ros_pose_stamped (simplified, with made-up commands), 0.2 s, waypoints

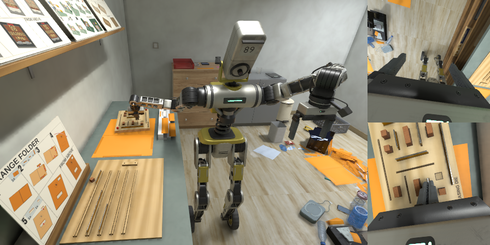R -326 -571 908, -46 -4 -88, -9 100 0, 3. L 464 156 1226, 0 0 -100, 0 -100 0, 110. Base. Camera 1030 -352 1603, -87 9 -48, 9 100 2
right_pose: {position: {x: -0.3256, y: -0.5710, z: 0.9082}, orientation: {x: 0.046, y: -0.970, z: 0.010, w: 0.240}}
right_gripper: {position: 0.0026}
left_pose: {position: {x: 0.4642, y: 0.1557, z: 1.2257}, orientation: {x: 1.000, y: 0.001, z: 0.000, w: 0.000}}
left_gripper: {position: 0.1100}
base: {forward: 0.0000, left: 0.0000, turn_left: 0.000}

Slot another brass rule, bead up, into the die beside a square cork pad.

right_pose: {position: {x: -0.3242, y: -0.5744, z: 0.9007}, orientation: {x: 0.050, y: -0.979, z: 0.011, w: 0.198}}
right_gripper: {position: 0.0000}
left_pose: {position: {x: 0.4640, y: 0.1554, z: 1.2261}, orientation: {x: 1.000, y: 0.001, z: 0.000, w: 0.000}}
